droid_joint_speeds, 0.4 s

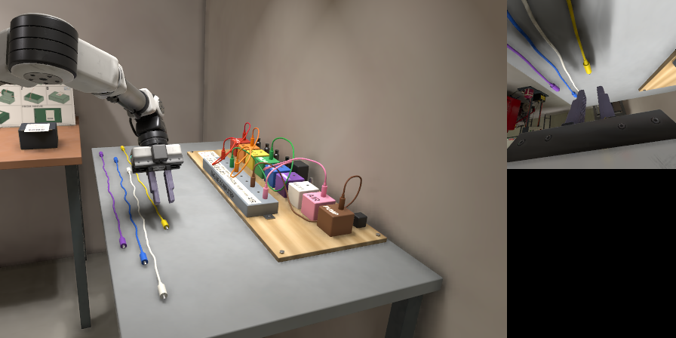R joints 36 109 -108 123 -104 99 -30, 677 13 71, 27 -58 -77, 91 42 0, 22. Torso joints 625. Base. Camera 839 -816 443, 4 94 -33, 100 -2 6

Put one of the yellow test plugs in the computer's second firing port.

[-0.01, -0.03, -0.04, -0.02, -0.03, -0.01, 0.02, 0.80, 0.000, 0.000, 0.000, 0.000]
